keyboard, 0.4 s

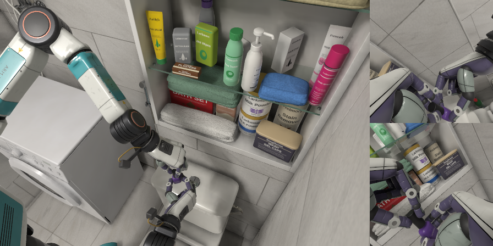R -73 728 348, -32 30 90, 94 2 33, 21, tips 15 32 122, 24 67 122, 6 68 123, -8 29 64, -17 31 57. L -77 683 354, 0 100 3, -98 0 22, 7, tips 15 -36 121, 24 -59 122, 6 -57 123, -8 -29 64, -17 -31 57. Camera 1755, -5 78 62, 100 6 0

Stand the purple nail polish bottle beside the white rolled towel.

R> x15 L> d1 r1 q44 l1 x7
